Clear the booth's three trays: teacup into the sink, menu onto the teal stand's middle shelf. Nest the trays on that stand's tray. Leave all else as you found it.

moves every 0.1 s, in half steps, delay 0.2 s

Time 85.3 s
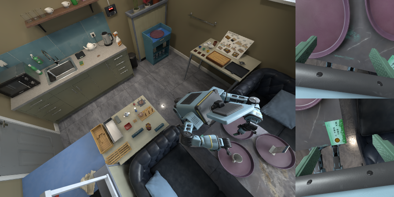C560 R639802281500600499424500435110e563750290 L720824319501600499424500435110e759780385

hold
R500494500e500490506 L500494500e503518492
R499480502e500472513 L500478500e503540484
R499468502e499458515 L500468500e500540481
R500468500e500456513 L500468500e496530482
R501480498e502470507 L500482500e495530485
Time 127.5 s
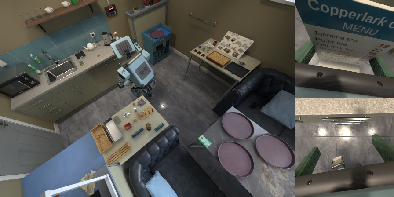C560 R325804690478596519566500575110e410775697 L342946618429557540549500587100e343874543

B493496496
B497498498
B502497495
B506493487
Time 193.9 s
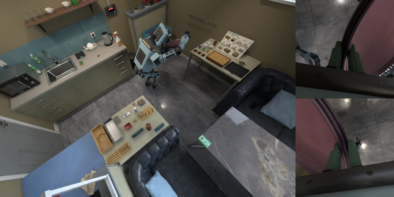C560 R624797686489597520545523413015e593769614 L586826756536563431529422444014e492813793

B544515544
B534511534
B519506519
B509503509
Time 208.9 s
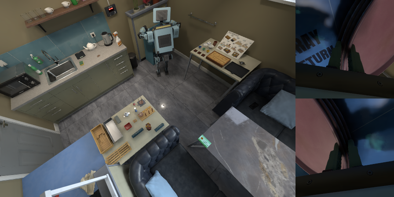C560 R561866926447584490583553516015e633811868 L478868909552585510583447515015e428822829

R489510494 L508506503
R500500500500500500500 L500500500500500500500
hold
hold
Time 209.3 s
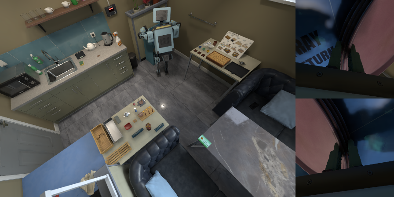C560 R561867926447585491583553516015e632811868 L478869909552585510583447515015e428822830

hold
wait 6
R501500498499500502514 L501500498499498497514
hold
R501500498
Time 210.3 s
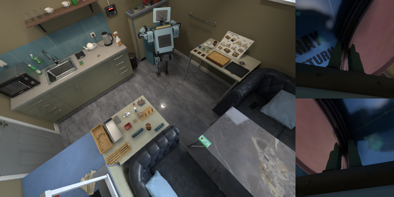C560 R561867926448585491583553516015e632811869 L478869909551585510584448514014e428822830

hold
R502496501 L497496501
R506488502 L492486499
R511474504 L488474498
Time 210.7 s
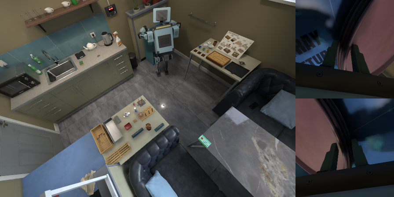C560 R561867926447585491583553516029e633811868 L479869909552585510583447515028e428822829

R518460504 L484462497
R520448503 L482450496
R514432503 L487430495
R506416496500500500531e510456501 L496414494500502500531
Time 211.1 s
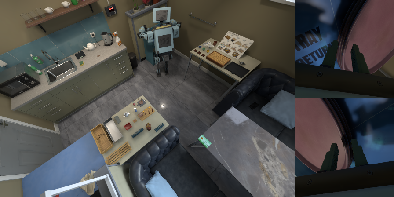C560 R564861927447584491583554516029e634809868 L476862909552585510583447515028e426820829

R506408477 L502408475
R510412455 L508412452e468462478
R514424431 L512426430e458468464
R516438419 L517438417
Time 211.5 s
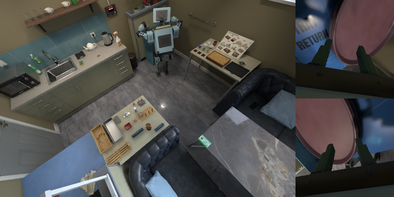C560 R566843923447584491583554516051e639801867 L475844905552585510583447515059e423813828

R517448417 L515448414
R514454424 L515456422
R509468444 L511470445
R505482468 L507482468
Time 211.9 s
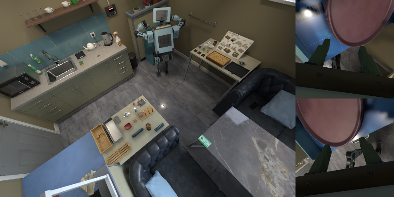C560 R569829906447585491583553516060e651795860 L478831887552585511583447515059e414808819

R503492486 L503492486
hold
R500500500
hold
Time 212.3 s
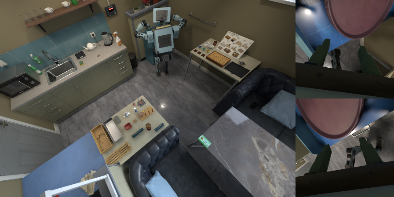C560 R570826900447584491583553516060e656794856 L479827881552585511583447515059e410806815

hold
hold
hold
hold
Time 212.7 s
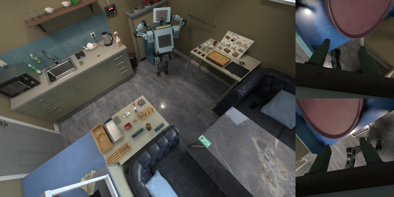C560 R570826900447584491583554516060e656794856 L479827881553584510583446515059e411806815

hold
hold
hold
hold
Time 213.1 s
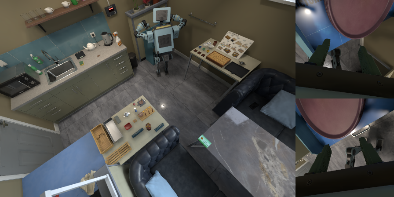C560 R570826900447584491583554516060e656794856 L479827881553584510583446515059e411806815

done
